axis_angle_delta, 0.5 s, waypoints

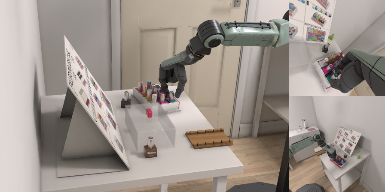R 470 -54 68, -1 -1 -100, 60 -80 0, 12, tips 19 34 149, 20 79 150, 9 51 79, -13 49 72. Base. Camera 865 1152 632, -22 -88 -42, -97 23 2

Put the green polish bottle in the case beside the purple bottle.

position: 4.6 -2.7 3.2; rotation: 0.00 0.00 1.00 6.3; gripper: 1.3; thumb: 0.0 0.0 0.0; index: 0.0 0.0 0.0; middle: -0.1 0.0 0.7; ring: 0.0 -0.1 0.7
base: 0.0 0.0 0.0
